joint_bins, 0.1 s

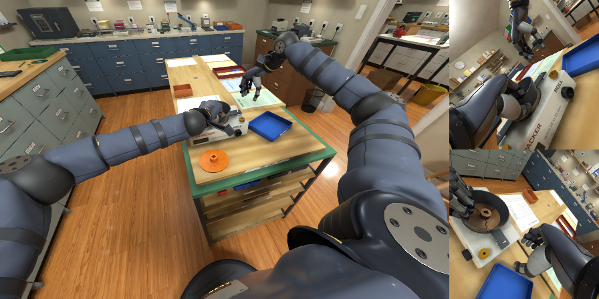R joints 92 65 -75 78 89 -70 -3, 620 -427 979, 0 0 -100, 96 27 0, 45, tips 15 17 124, 21 77 126, 4 77 126, -13 78 122, -27 80 109. L joints 88 -4 -94 78 27 -42 64, 595 -256 926, 44 -30 -85, -56 65 -51, 0, tips 16 -38 124, 21 -56 126, 4 -51 124, -12 -51 122, -27 -52 110. Torso joints 574. Base. Head -28 46. Camera 121 -38 1287, 61 -33 -72, -47 -88 0

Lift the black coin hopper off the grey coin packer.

128 128 128 128 128 128 128 120 128 128 128 128 128 128 128 128 128 128 128 128 128 128 128 129 128 129 128 130 127 127 0 128 130 129 128 128 128 128 128 128 128 128 128 128 128 128 128 128 128 128 128 128
